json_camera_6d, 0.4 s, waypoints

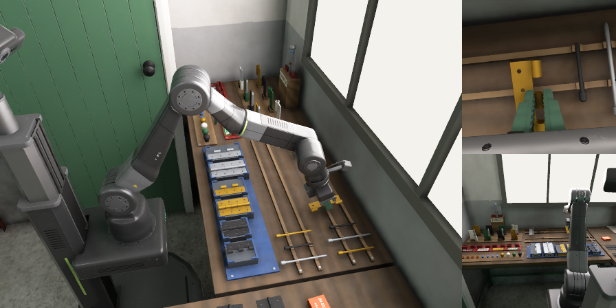R 303 157 1107, 39 66 64, 16 64 -75, 11. Base. Camera 881, -2 -77 -64
{"arm": {"position": [0.303, 0.157, 1.107], "rotation": [0.909, -0.394, -0.140, 0.161, 0.639, -0.752], "gripper": 0.011}, "base": [0.000, 0.000, 0.000]}

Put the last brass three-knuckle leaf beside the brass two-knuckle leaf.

{"arm": {"position": [0.170, 0.118, 1.127], "rotation": [0.925, -0.365, -0.104, 0.165, 0.633, -0.757], "gripper": 0.000}, "base": [0.000, 0.000, 0.000]}
